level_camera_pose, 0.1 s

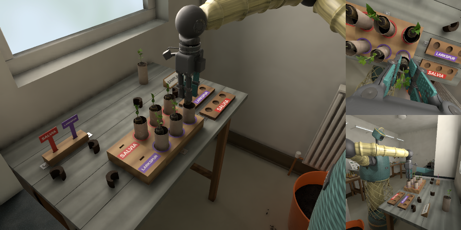R 49 444 676, 0 100 0, 58 0 81, 21. Camera 1451, 0 62 78, 100 0 0
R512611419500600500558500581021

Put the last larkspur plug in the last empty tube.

R512613419500600500559500581020
